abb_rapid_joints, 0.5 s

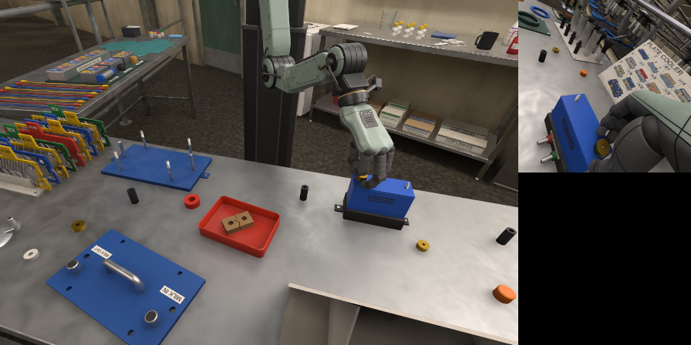R joints -35 12 105 -1 -79 1, 538 336 129, 0 0 -100, 83 55 0, 36, tips 19 28 149, 31 83 150, 8 84 150, -13 49 80. Torso joints 715. Camera 1079 192 518, -77 -16 -62, -21 98 2
MoveAbsJ [-34.7,12.0,104.6,-0.8,-79.3,1.0], vmax, fine, tool0;
g_MoveTo 36.0;
Set_thumb [18.8,28.3,148.7];
Set_index [31.1,83.0,150.3];
Set_middle [8.2,83.7,150.0];
Set_ring [-13.1,48.6,79.6];
Set_torso [714.8];

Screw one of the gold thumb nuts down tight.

MoveAbsJ [-34.6,12.1,104.3,-0.9,-79.4,0.9], vmax, fine, tool0;
g_MoveTo 24.4;
Set_thumb [19.5,29.8,148.7];
Set_index [31.2,72.9,150.4];
Set_middle [8.2,75.7,150.0];
Set_ring [-13.1,48.9,79.7];
